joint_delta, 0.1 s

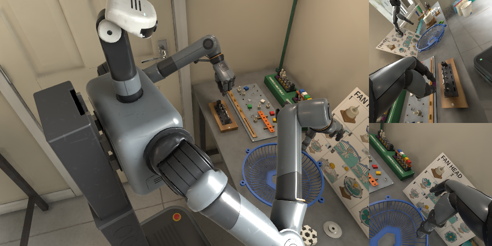R joints 22 49 -19 125 34 -89 43, 560 -233 193, 0 0 -100, 100 0 0, 96, tips 17 -13 122, 29 106 123, 6 107 125, -18 107 121. L joints 19 41 -7 108 80 -93 -53, 519 225 110, 4 -2 -100, -8 100 -2, 0, tips 16 -34 124, 24 -58 126, 6 -44 67, -13 -41 60. Torso joints 663. Base. Camera -68 -530 897, 31 62 -72, 86 -51 -7

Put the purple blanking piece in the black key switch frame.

L467506512528501505496500t503494499i499508498m500500500r500500500 B500500500
